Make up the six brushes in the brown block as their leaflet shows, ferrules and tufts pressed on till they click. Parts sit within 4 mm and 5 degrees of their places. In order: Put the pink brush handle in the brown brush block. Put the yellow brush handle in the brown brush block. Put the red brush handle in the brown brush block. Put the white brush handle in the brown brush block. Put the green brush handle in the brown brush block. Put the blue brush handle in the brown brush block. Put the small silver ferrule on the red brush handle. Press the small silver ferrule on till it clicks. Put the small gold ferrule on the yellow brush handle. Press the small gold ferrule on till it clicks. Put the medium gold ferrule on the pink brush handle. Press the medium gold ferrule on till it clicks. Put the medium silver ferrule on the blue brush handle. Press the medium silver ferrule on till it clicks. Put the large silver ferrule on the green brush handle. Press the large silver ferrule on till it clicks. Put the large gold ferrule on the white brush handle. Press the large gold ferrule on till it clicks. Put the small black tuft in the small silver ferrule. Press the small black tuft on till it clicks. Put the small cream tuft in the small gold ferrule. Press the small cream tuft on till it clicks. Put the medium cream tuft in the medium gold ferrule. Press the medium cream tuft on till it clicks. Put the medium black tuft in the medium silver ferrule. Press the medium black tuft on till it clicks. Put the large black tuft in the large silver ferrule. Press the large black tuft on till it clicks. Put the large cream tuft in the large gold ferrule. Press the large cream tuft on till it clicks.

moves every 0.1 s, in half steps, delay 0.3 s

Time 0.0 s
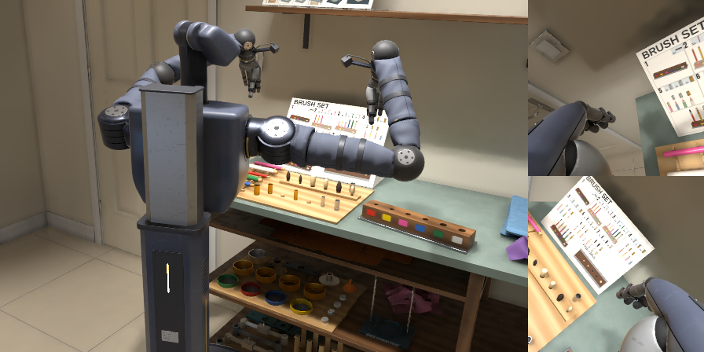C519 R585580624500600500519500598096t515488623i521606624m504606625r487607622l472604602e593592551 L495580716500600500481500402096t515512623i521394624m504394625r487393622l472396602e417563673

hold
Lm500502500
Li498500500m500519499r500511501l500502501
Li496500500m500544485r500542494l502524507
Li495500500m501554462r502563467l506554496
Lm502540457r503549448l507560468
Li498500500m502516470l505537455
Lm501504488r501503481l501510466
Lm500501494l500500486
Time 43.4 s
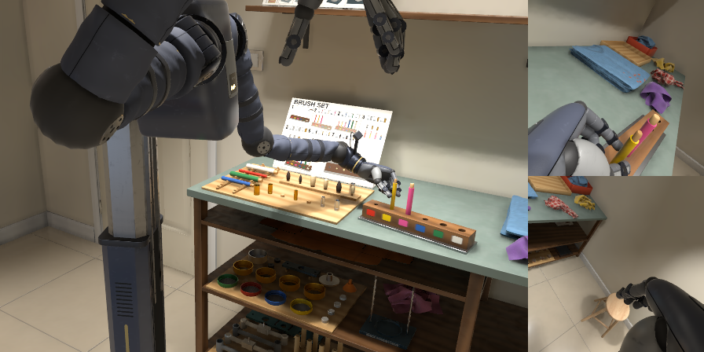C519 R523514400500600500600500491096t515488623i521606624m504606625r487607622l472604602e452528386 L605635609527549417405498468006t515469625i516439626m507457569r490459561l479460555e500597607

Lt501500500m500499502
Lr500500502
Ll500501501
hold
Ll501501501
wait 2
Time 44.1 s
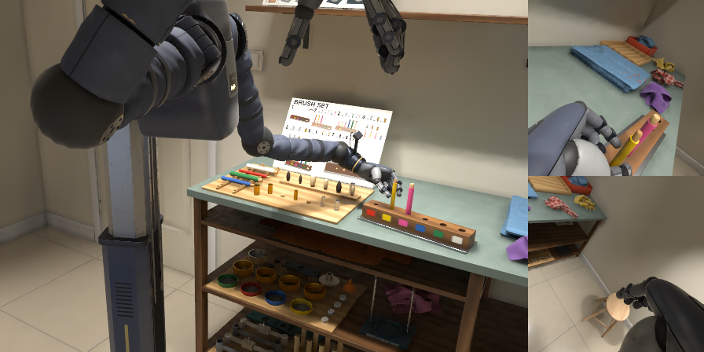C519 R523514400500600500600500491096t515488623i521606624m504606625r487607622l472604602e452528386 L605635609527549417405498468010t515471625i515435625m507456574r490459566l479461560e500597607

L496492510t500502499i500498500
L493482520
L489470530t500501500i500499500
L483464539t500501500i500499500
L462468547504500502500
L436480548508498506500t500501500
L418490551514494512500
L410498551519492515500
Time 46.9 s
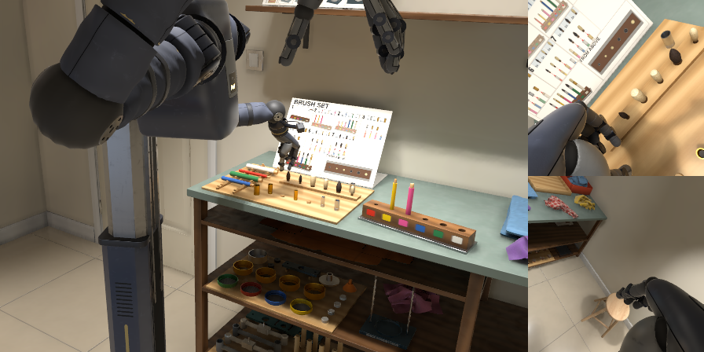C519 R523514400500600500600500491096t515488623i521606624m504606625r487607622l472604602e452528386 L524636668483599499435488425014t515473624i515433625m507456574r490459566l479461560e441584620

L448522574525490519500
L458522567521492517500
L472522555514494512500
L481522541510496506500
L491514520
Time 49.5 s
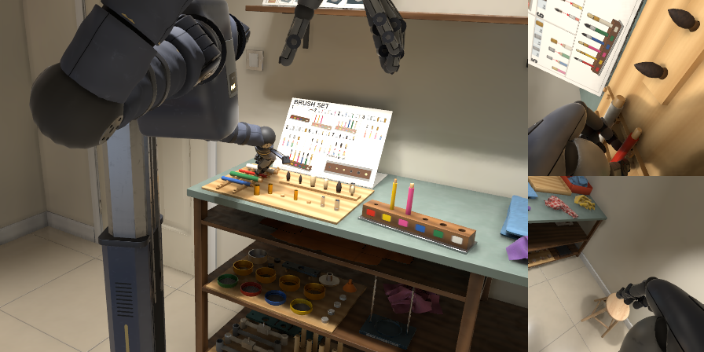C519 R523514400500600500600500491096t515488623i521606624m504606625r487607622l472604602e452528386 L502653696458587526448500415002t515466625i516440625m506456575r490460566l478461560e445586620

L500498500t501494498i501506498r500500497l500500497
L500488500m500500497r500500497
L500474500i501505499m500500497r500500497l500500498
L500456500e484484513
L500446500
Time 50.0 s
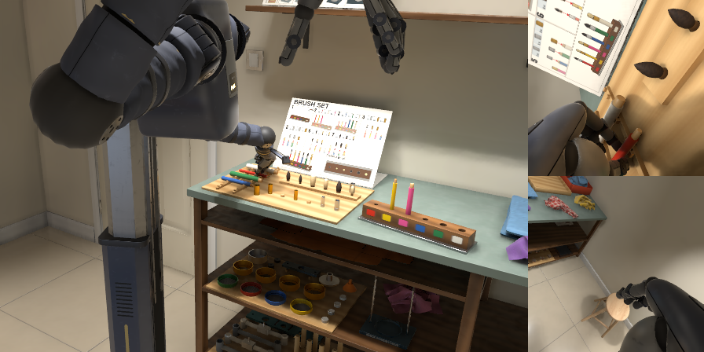C519 R523514400500600500600500491096t515488623i521606624m504606625r487607622l472604602e452528386 L502653696458587526448500415000t515464625i516441625m507456572r490460564l479461558e445586620

L500464500
L500488500500500502500
hold
hold
L519482483498502498500
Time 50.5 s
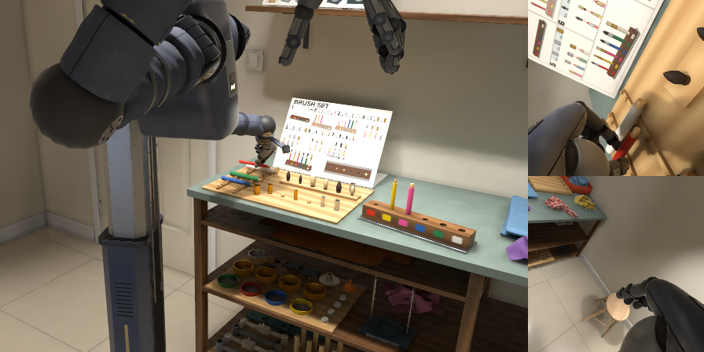C519 R523514400500600500600500491096t515488623i521606624m504606625r487607622l472604602e452528386 L502643696458587526448500415000t515463624i516441626m507456569r490460561l479461556e442583622

L543462465496502496500
L560456450488504490500
L568458442479508485500
L572462440475512481500
L570466442473512479500e516502509
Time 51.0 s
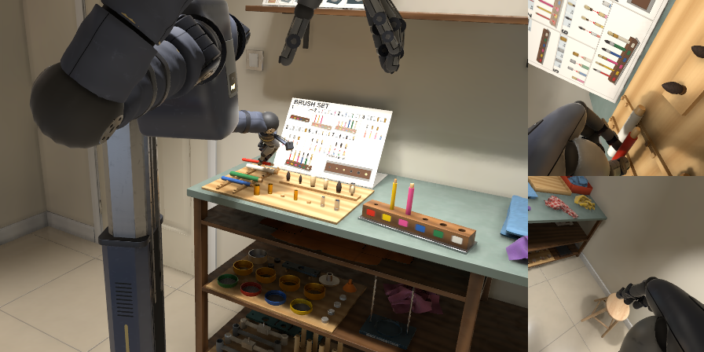C519 R523514400500600500600500491096t515488623i521606624m504606625r487607622l472604602e452528386 L506639692459588525447500415000t515463624i516441626m507456569r490460561l479461556e443584622

L568468444471512479500e518502511
L564470446471512479500e520504507
L562472448471512477500e520508503
L560474450471510477500e522508501
L558476452471510477500
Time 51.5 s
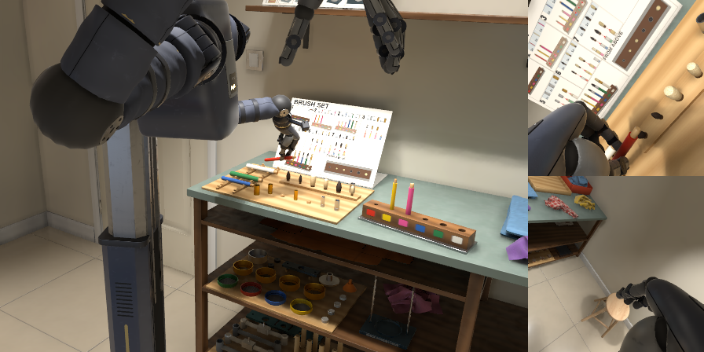C519 R523514400500600500600500491096t515488623i521606624m504606625r487607622l472604602e452528386 L526629676477597508438491422000t515463624i516441626m507456569r490460561l479461556e447585623

L556478454473512477500
L554480454473512479500
L554480454471512479500
L556482454471512477500
L556482454471512477500
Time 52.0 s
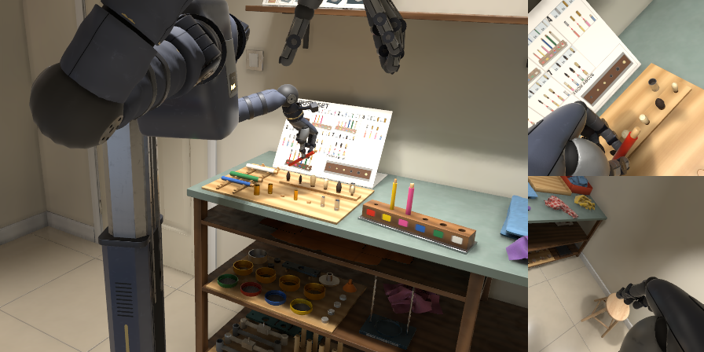C519 R523514400500600500600500491096t515488623i521606624m504606625r487607622l472604602e452528386 L543622661497599484428487432000t515463624i516441626m507456569r490460561l479461556e453587624

L556484454471512477500
L558484454473512477500
L560486452473512477500
L560486450471512479500
L564488448471512479500
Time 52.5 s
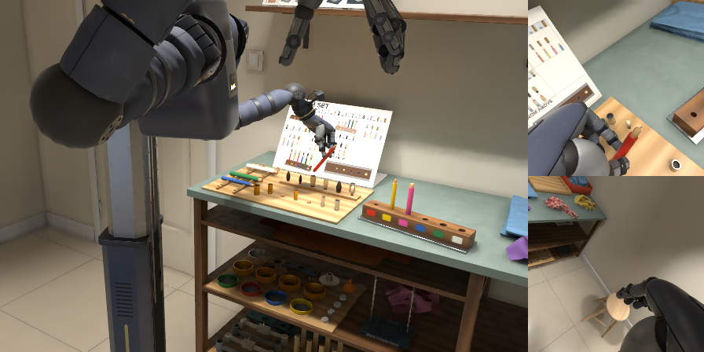C519 R523514400500600500600500491096t515488623i521606624m504606625r487607622l472604602e452528386 L559617647513590458418486445000t515463624i516441626m507456569r490460561l479461556e462590623

L568492446473510477500
L572498440473510477500
L574504439473510479500
L568520444475510481500
L556534452479508483500
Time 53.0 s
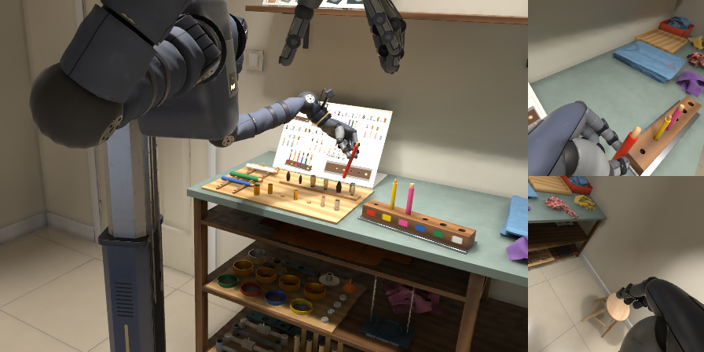C519 R523514400500600500600500491096t515488623i521606624m504606625r487607622l472604602e452528386 L577613632524572434410492458000t515463624i516441626m507456569r490460561l479461556e474595618

L537544469486506488500
L518544485492504492500
L504528496
L500510500
hold
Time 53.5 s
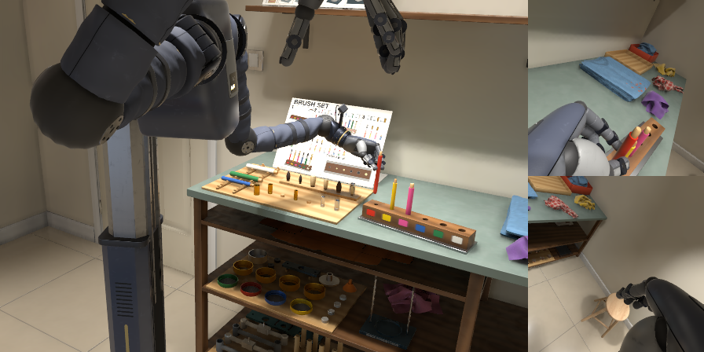C519 R523514400500600500600500491096t515488623i521606624m504606625r487607622l472604602e452528386 L594620618528551419405499468000t515463624i516441626m507456569r490460561l479461556e489598610

hold
L500508500
L500518500
L500518500
L498512502
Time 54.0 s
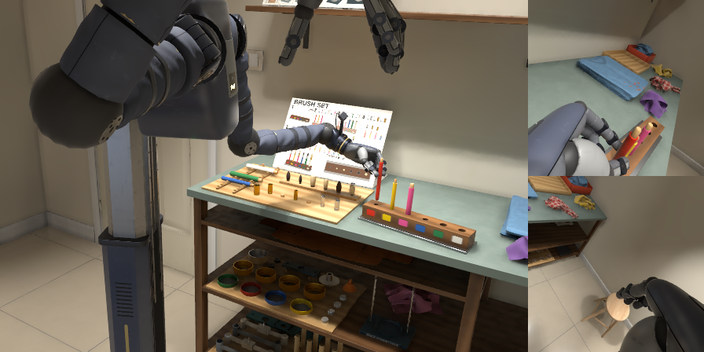C519 R523514400500600500600500491096t515488623i521606624m504606625r487607622l472604602e452528386 L594622618528550418405500468000t515463624i516441626m507456569r490460561l479461556e490598609

L498508500
L500508500
L500506500
hold
hold
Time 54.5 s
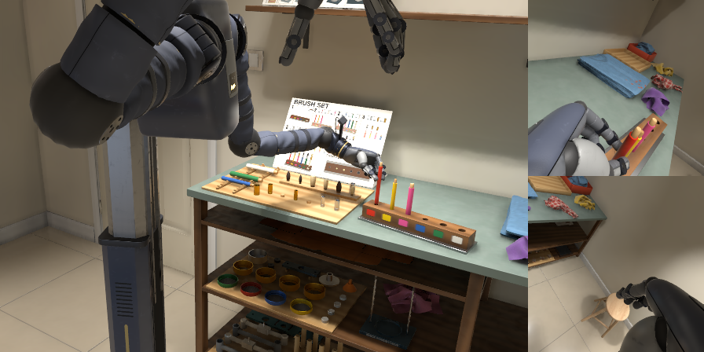C519 R523514400500600500600500491096t515488623i521606624m504606625r487607622l472604602e452528386 L594626618528550418405500468000t515463624i516441626m507456569r490460561l479461556e490598609

L500510500
L500522500
L500532500
L500536500
L500530500
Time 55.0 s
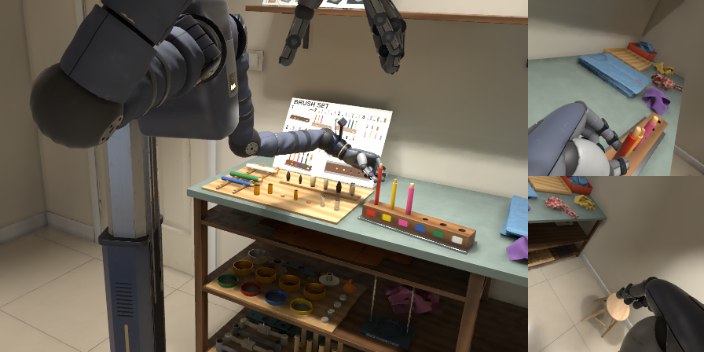C519 R523514400500600500600500491096t515488623i521606624m504606625r487607622l472604602e452528386 L594627618528551418405500468000t515463624i516441626m507456569r490460561l479461556e491598609

L498520502t501497500i500504499m500500499r500499499l500499499
L498510502t500499500i500501500r500499500l500500499
Lt500501500i500499500m500500501r500501500l500501500
Lt500502500i500498500m500500501r500501500l500501501
Lt500503500i500497500
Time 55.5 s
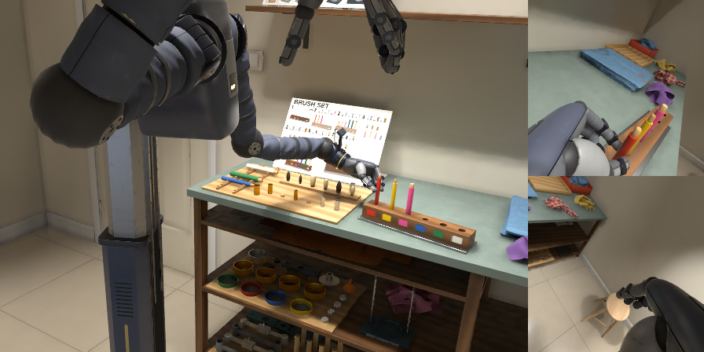C519 R523514400500600500600500491096t515488623i521606624m504606625r487607622l472604602e452528386 L594635618528550418405500468000t515464625i516441626m507456569r490459561l479460555e493598608

Lt500504500i500495500
Lt500504500i499497500m500500502r500500502l501500502
L500500500
Lm500500502r500500502
Lm500500502r500500502l500500502
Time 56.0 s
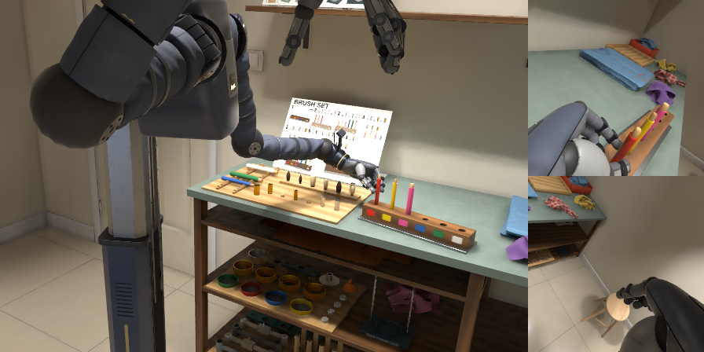C519 R523514400500600500600500491096t515488623i521606624m504606625r487607622l472604602e452528386 L594636618528551418405500468006t515467625i516437626m507456570r490460561l478461556e493598608

Lt500501500r500500502
Lm499500502r500500502
Ll500500501
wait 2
L496492510t500502500i500498500
L493482520
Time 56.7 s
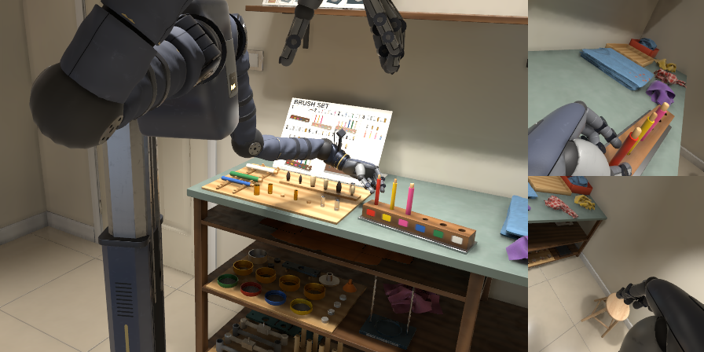C519 R523514400500600500600500491096t515488623i521606624m504606625r487607622l472604602e452528386 L594636618528551418405500468010t515471625i515435626m506456574r490460565l479461560e493598608

L489470530
L483464539t500502500i500498500
L464468549502500502500t500505500i500495500
L444478552506498506500
L428490556514494512500
L424498555523490517500
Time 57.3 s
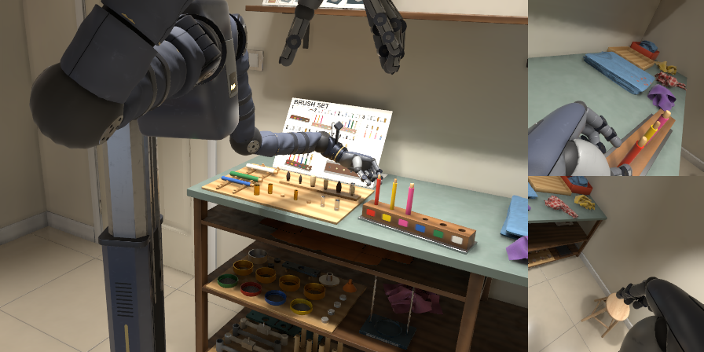C519 R523514400500600500600500491096t515488623i521606624m504606625r487607622l472604602e452528386 L591629625528551419405500468014t515473625i515433626m506456574r490460565l479461560e489596613

L426502553527488521500e433494516
L432504548527488521500
L437504542525490521500
L441506540527490521500
L445506540527488521500
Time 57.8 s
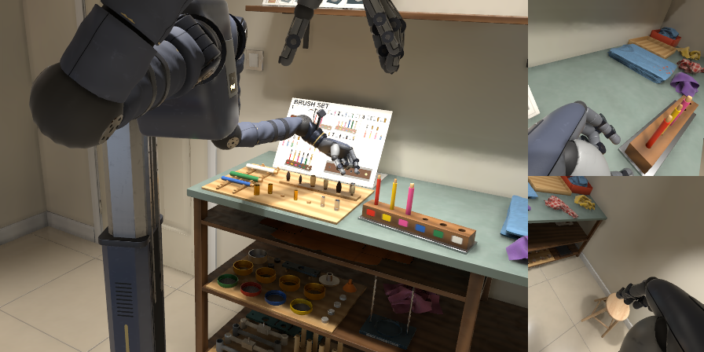C519 R523514400500600500600500491096t515488623i521606624m504606625r487607622l472604602e452528386 L571628641525568432409493459020t515477625i515429626m506456574r490460565l479461560e471595618

L445506540527488521500
L447506540527490521500
L449506538527490521500
L453508538527488523500
L453508540527488523500
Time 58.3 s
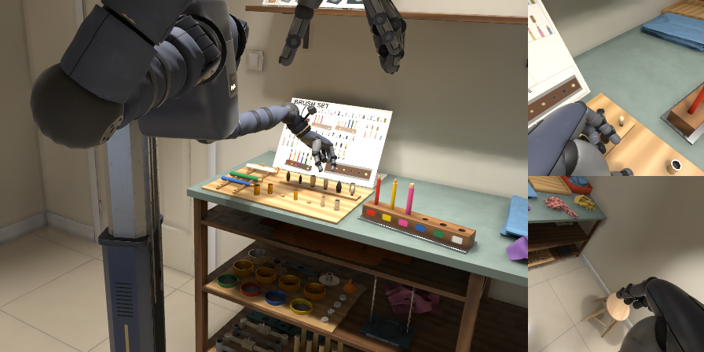C519 R523514400500600500600500491096t515488623i521606624m504606625r487607622l472604602e452528386 L557630651518586451415488448020t515477625i515429626m506456574r490460565l479461560e460592620

L453508540527488521500
L453508540527488521500
L455510542527490521500
L457510543527490521500
L458512545527488523500
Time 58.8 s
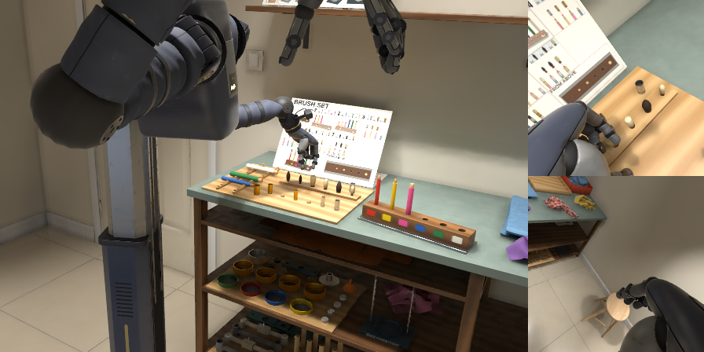C519 R523514400500600500600500491096t515488623i521606624m504606625r487607622l472604602e452528386 L543632663503597476425486436020t515477625i515429626m506456574r490460565l479461560e452588622

L458512549527488523500
L458514553527488521500
L460514557527488521500
L460516561527490521500
L462518567527490521500
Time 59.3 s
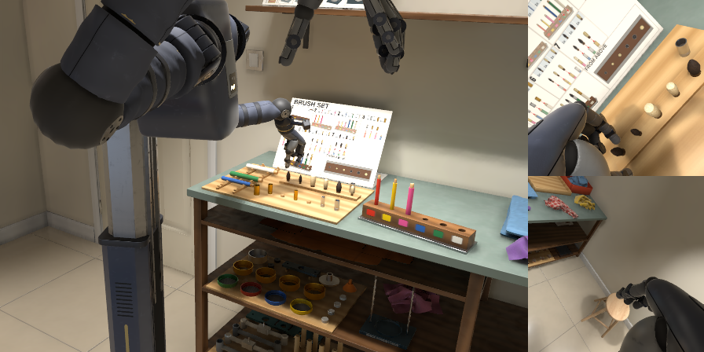C519 R523514400500600500600500491096t515488623i521606624m504606625r487607622l472604602e452528386 L530635676484599499435489425020t515477625i515429626m506456574r490460565l479461560e450586623

L468520569525490519500
L474522567521490517500
L482524555516494513500
L489522540512496508500
L495514522
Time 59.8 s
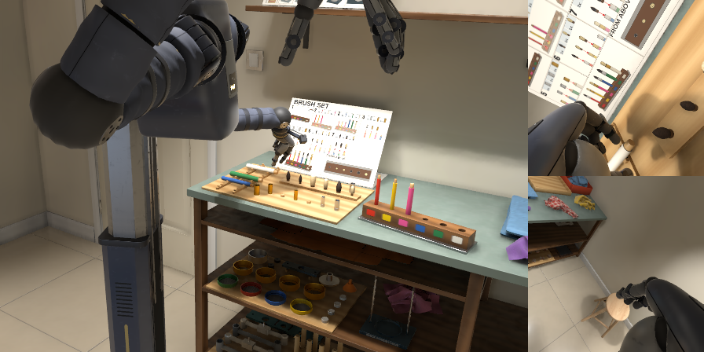C519 R523514400500600500600500491096t515488623i521606624m504606625r487607622l472604602e452528386 L519640694464591520445496417020t515477625i515429626m506456574r490460565l479461560e452586625

hold
hold
hold
L502516498t500496499i499502499
L502530498t501492499i500507499m500500499r500500499l500500499
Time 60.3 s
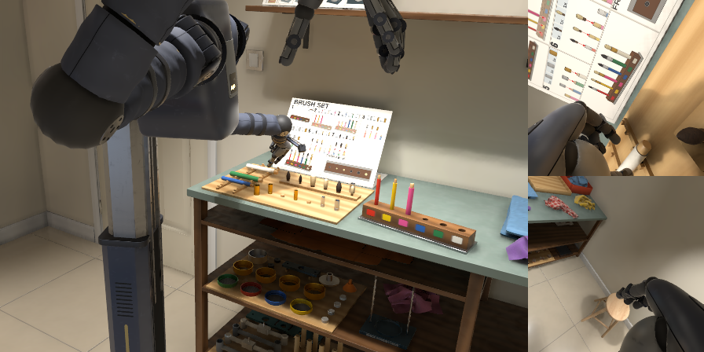C519 R523514400500600500600500491096t515488623i521606624m504606625r487607622l472604602e452528386 L516644704457587526448500415020t515477625i515429626m506456574r490460565l479461560e457586627

L502532498t500497500i499503500m501500500r500500501l501500500
L502526498t500496499i500503499r499500500
L500520498t500502500i500499500m500500501r500500501
L498512500
hold
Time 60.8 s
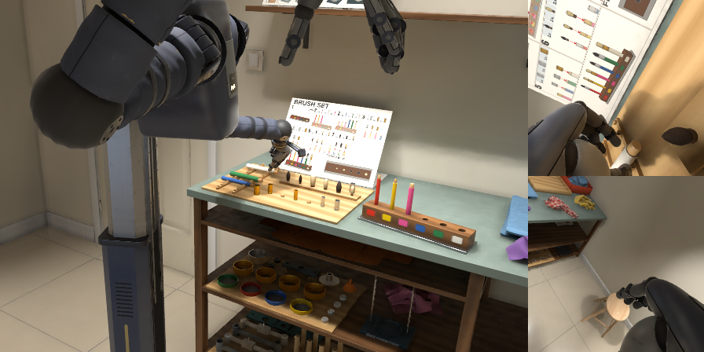C519 R523514400500600500600500491096t515488623i521606624m504606625r487607622l472604602e452528386 L516649704457587526448500415012t515472624i515433625m506456574r490460566l479461559e459588626

hold
Lt500497500i500503500
Lt500496500i500504500
Lt500496500i500504500
Lt500496500i500504500
Li500502500
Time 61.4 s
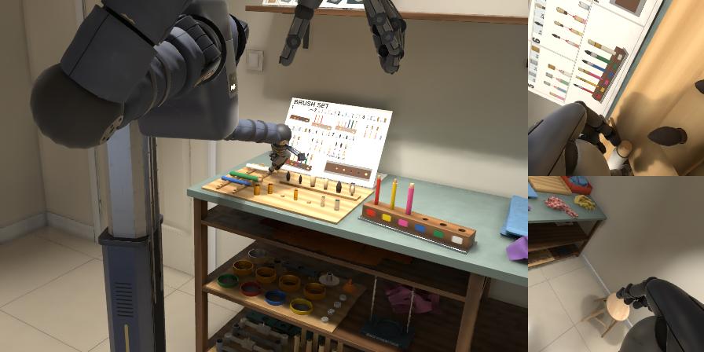C519 R523514400500600500600500491096t515488623i521606624m504606625r487607622l472604602e452528386 L516652704458587526448500415013t515473624i515433625m506456574r491460566l479461560e460588626

Lt500497500i500499500
Lt500499499i500504499
Lt500495499i501509498m500500497r500500498l500500498
Lr500500497l500500497
L500490500t500494499m500500497
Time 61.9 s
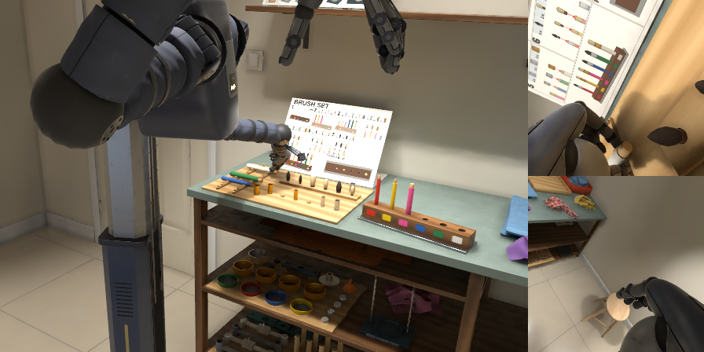C519 R523514400500600500600500491096t515488623i521606624m504606625r487607622l472604602e452528386 L516652703458587526448500415007t515468624i515436626m506456575r491460566l479461560e460588626

L500474500m500500497r500500497l501500497
L500454500m500500497r500500497
L500446500t501493498i501506498m500500497l500500498
L500464500m500500497r499500497l500499498
hold
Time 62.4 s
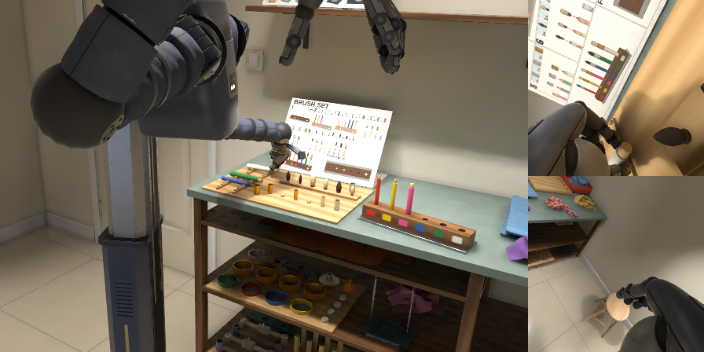C519 R523514400500600500600500491096t515488623i521606624m504606625r487607622l472604602e452528386 L516649704458587526448500415006t515468624i515438625m506456571r491460563l479461556e459587626

Lm500500497r500499498
Ll500499499
L502494498
L510468490r499499499l500499499
L523442479498502498500e494488512
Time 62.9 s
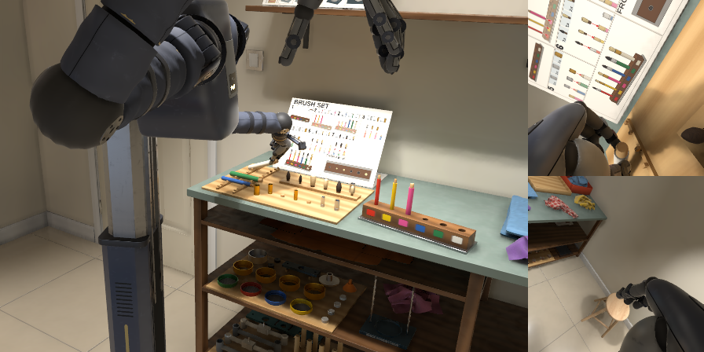C519 R523514400500600500600500491096t515488623i521606624m504606625r487607622l472604602e452528386 L516642704458587526448500415006t516468624i516438625m507456566r490460559l479460553e456586627

L545434462492504494500
L562438446488506492500
L574450437486508490500
L578460435486508488500
L582466435484508489500
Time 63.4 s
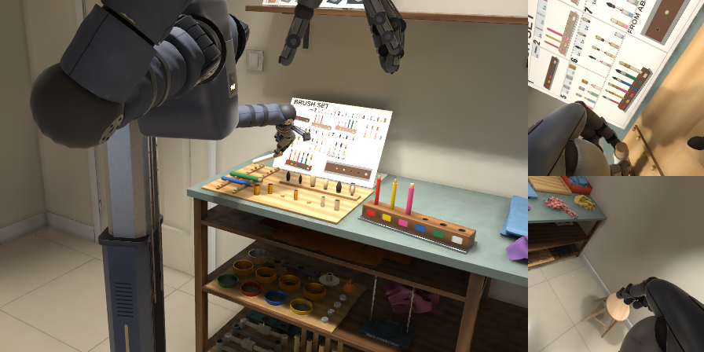C519 R523514400500600500600500491096t515488623i521606624m504606625r487607622l472604602e452528386 L521632699460588525446499416006t516468624i516438625m507456565r490459558l478459552e456584629

L584470433484508489500
L584474433482510487500e548506502
L582478435481510485500
L582478435479510485500
L582480433479512485500
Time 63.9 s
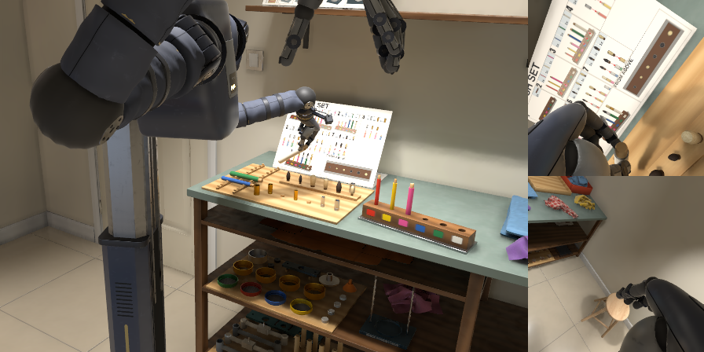C519 R523514400500600500600500491096t515488623i521606624m504606625r487607622l472604602e452528386 L543621681471595515440494420006t516468624i516438625m507456565r490459558l478459552e467587629

L584482433479512485500
L584484431479512483500
L582486431479512483500
L580488431477512483500
L582486431477512483500
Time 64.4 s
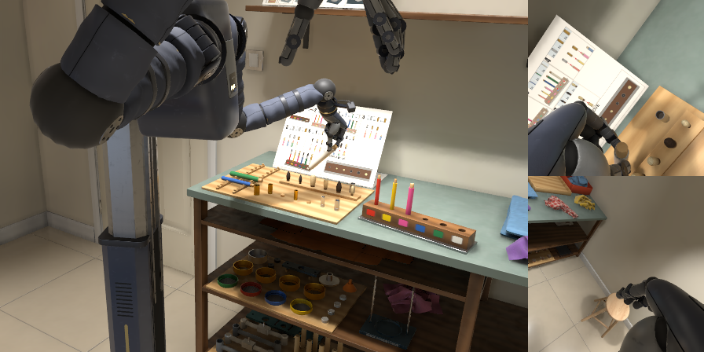C519 R523514400500600500600500491096t515488623i521606624m504606625r487607622l472604602e452528386 L566616662485599499431489429006t516468624i516438625m507456565r490459558l478459552e481589627

L582486429479512483500
L580488429479510483500
L580490427477510483500
L578490427477512483500
L577492425479512483500
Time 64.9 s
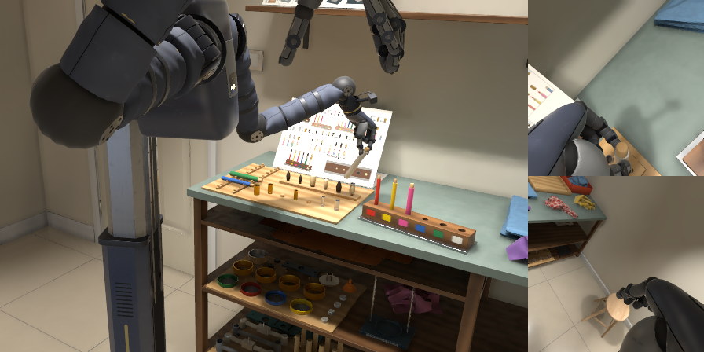C519 R523514400500600500600500491096t515488623i521606624m504606625r487607622l472604602e452528386 L589612642500598481421488440006t516468624i516438625m507456565r490459558l478459552e497591621

L575492425481510483500
L573494423481510485500
L573494421481510485500
L573494419481510485500
L569498418481510485500
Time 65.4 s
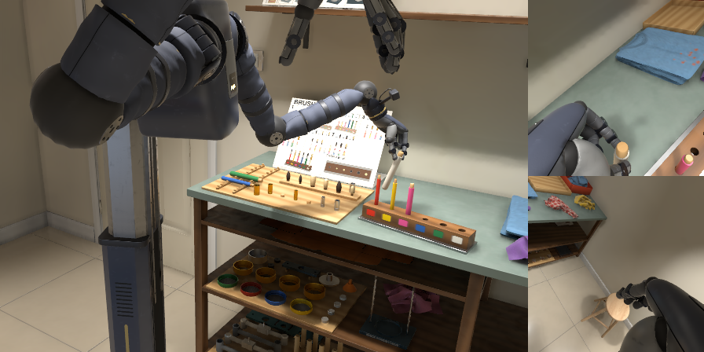C519 R523514400500600500600500491096t515488623i521606624m504606625r487607622l472604602e452528386 L611609622511591461414490451006t516468624i516438625m507456565r490459558l478459552e511590612

L567500416483510485500
L565502412484508487500
L561504412486508488500
L553510416488506488500
L545516422488504490500e523486477
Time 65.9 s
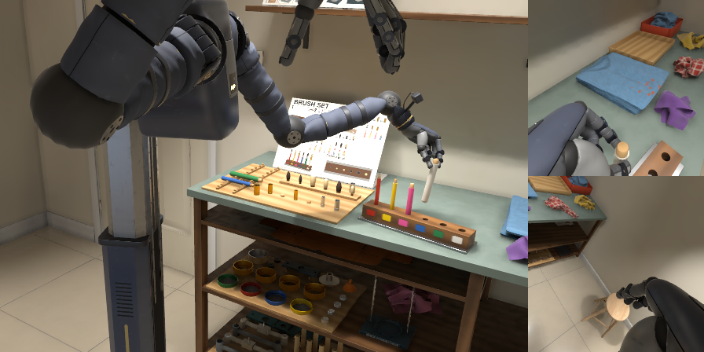C519 R523514400500600500600500491096t515488623i521606624m504606625r487607622l472604602e452528386 L631608599518581445408494461006t516468624i516438625m507456565r490459558l478459552e524587600

L530526441492504492500e516490489
L517530465496502496500e508494496
L507520484498500498500e502498500
hold
hold
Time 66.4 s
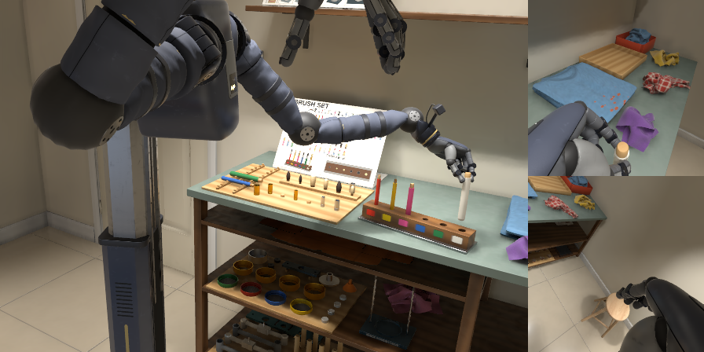C519 R523515400500600500600500491096t515488623i521606624m504606625r487607622l472604602e452528386 L645611577521573435405499468006t516468624i516438625m507456565r490459558l478459552e532583592

L498500500
hold
L498504500504500502500
L498508500506500502500
L500506500506500502500
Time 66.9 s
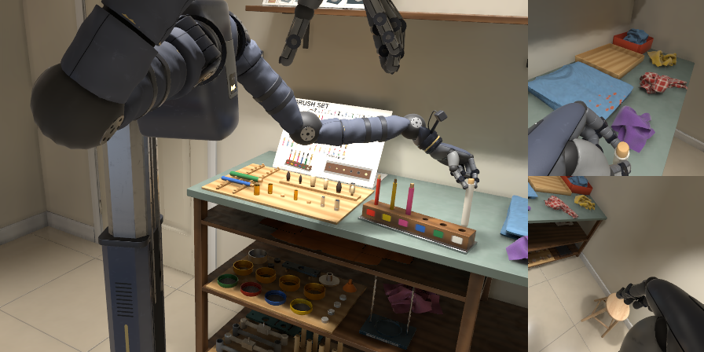C519 R523514400500600500600500491096t515488623i521606624m504606625r487607622l472604602e452528386 L646613575522572434405499468006t516468624i516438625m507456565r490459558l478459552e533583592

L500506500506500502500
L500506500
L498510498
hold
hold
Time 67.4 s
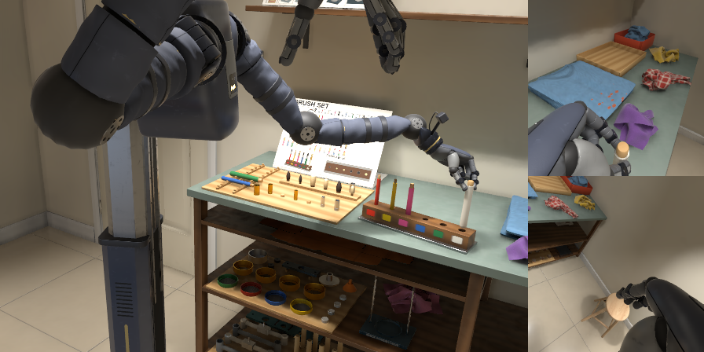C519 R523514400500600500600500491096t515488623i521606624m504606625r487607622l472604602e452528386 L646615575521575437405499468006t516468624i516438625m507456565r490459558l478459552e533582592

hold
L502500502
L502502502500500502500
L502506502
L500510502
L500508500
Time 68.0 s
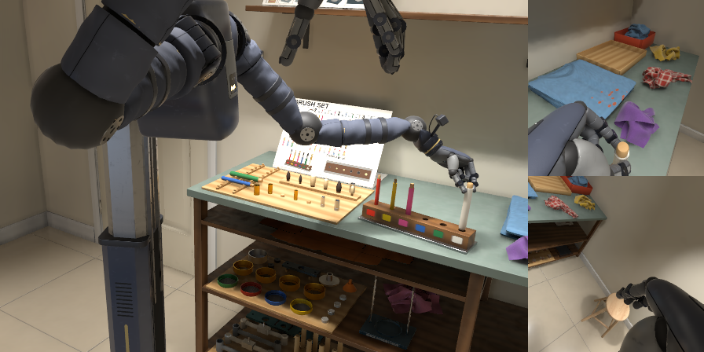C519 R523514400500600500600500491096t515488623i521606624m504606625r487607622l472604602e452528386 L646616574521576438405499468006t516468624i516438625m507456565r490459558l478459552e533583592

hold
hold
hold
L500508500502500500500
L500520500504500502500
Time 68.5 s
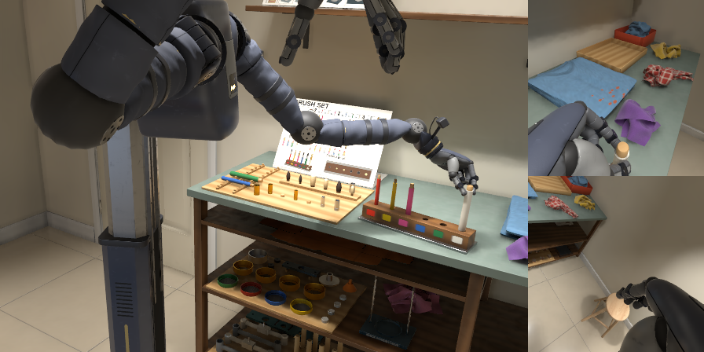C519 R523514400500600500600500491096t515488623i521606624m504606625r487607622l472604602e452528386 L646618575520576438405498468006t516468624i516438625m507456565r490459558l478459552e533582592

L500526498508500502500
L500524498510500502500
L500522498512500504500
L500518498512500504500
L500512498512500504500
L500510500510500504500t500495498i500504499r500499500
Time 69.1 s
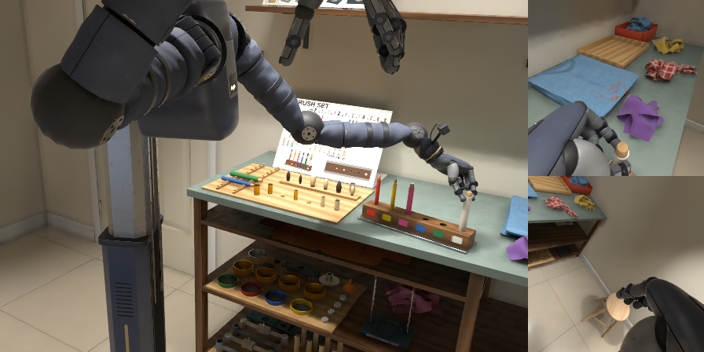C519 R523514400500600500600500491096t515488623i521606624m504606625r487607622l472604602e452528386 L646623574519579442405499468006t516468624i516438625m507456565r490459558l478459552e534582591

Lt500498500i500501500
Lt500501500i500499500r500501500
Lt500502500i500498500r500501500
Lt500503500i500497500
Lt500504500i500496500
